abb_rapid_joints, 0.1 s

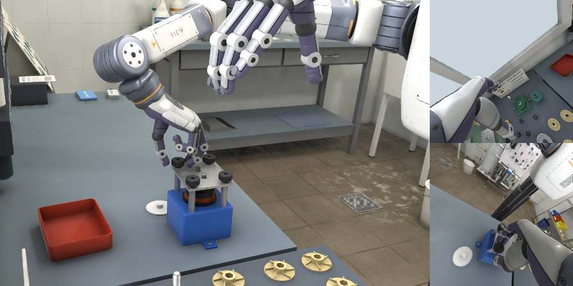R joints 93 29 -108 62 -55 105 42, 548 -225 139, 0 -1 -100, -98 18 0, 29, tips 15 25 124, 23 69 126, 6 69 126, -10 40 66, -21 39 60. L joints 103 35 -73 101 71 -96 62, 572 116 391, 0 0 -100, -100 0 0, 96, tips 15 12 123, 21 -106 124, 4 -106 125, -13 -107 122, -28 -104 102. Torso joints 740. Base. Camera 819 528 505, -39 -84 -38, -92 39 6
T_ROB_R: MoveAbsJ [93.5,28.9,-108.4,61.9,-55.1,105.1,42.1], vmax, fine, tool0;
T_ROB_R: g_MoveTo 29.3;
T_ROB_R: Set_thumb [14.8,24.6,124.0];
T_ROB_R: Set_index [23.5,69.1,125.5];
T_ROB_R: Set_middle [6.3,68.8,125.6];
T_ROB_R: Set_ring [-9.9,40.1,65.7];
T_ROB_R: Set_little [-21.1,38.8,59.9];
T_ROB_L: MoveAbsJ [102.9,34.7,-72.5,100.6,71.2,-96.4,61.8], vmax, fine, tool0;
T_ROB_L: g_MoveTo 96.0;
T_ROB_L: Set_thumb [15.1,12.0,123.1];
T_ROB_L: Set_index [21.1,-105.7,124.2];
T_ROB_L: Set_middle [4.0,-106.2,125.3];
T_ROB_L: Set_ring [-12.5,-106.9,121.5];
T_ROB_L: Set_little [-28.1,-104.4,102.2];
Set_torso [740.5];
Set_base [0.0,0.0,0.0];

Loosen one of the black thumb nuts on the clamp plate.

T_ROB_R: MoveAbsJ [93.1,37.0,-107.0,67.1,-47.9,91.9,65.3], vmax, fine, tool0;
T_ROB_R: g_MoveTo 29.5;
T_ROB_R: Set_thumb [15.2,24.6,124.4];
T_ROB_R: Set_index [23.8,69.6,125.0];
T_ROB_R: Set_middle [6.3,68.7,125.7];
T_ROB_R: Set_ring [-9.9,40.2,65.4];
T_ROB_R: Set_little [-20.8,38.7,59.8];
T_ROB_L: MoveAbsJ [102.6,34.9,-72.7,101.0,71.0,-96.2,62.1], vmax, fine, tool0;
Set_torso [743.9];
Set_base [0.0,-0.1,0.0];
